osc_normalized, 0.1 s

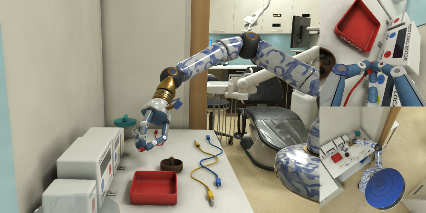R 612 258 988, 17 74 -65, 91 13 38, 6, tips 0 -13 146, 4 2 145, -13 8 146. Base. Camera 384 1070 1269, 21 -96 -20, -98 -22 0

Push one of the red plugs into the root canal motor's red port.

[-0.001, 0.036, 0.017, 0.012, 0.000, -0.109, 1.00, 0.000, 0.000, 0.000, 0.007, -0.002, 0.003, 0.000, 0.000, 0.000, 0.000, 0.000, 0.000]
